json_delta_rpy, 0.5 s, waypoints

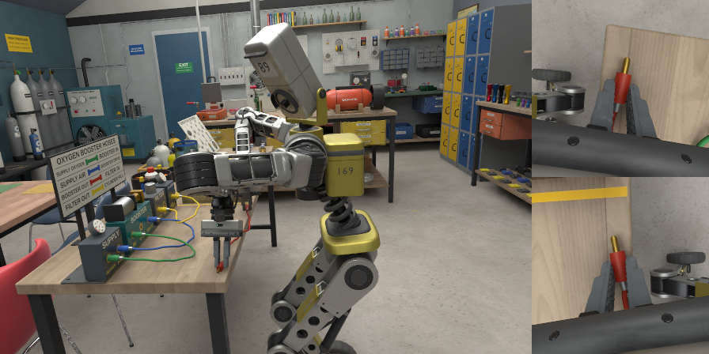R 277 -232 15, 6 -37 -93, -99 -16 0, 14. L 296 215 15, 4 37 -93, 99 -11 0, 14. Base. Camera 74 1134 520, 8 -96 -27, -100 -7 -7

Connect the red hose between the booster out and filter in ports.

{"right": {"position": {"x": 18.5, "y": 15.2, "z": 58.5}, "rotation": {"roll": 0.0, "pitch": -0.1, "yaw": 10.7}, "grip": 0.00}, "left": {"position": {"x": 19.1, "y": -25.6, "z": 59.1}, "rotation": {"roll": -0.1, "pitch": 0.0, "yaw": -11.8}, "grip": 0.00}}
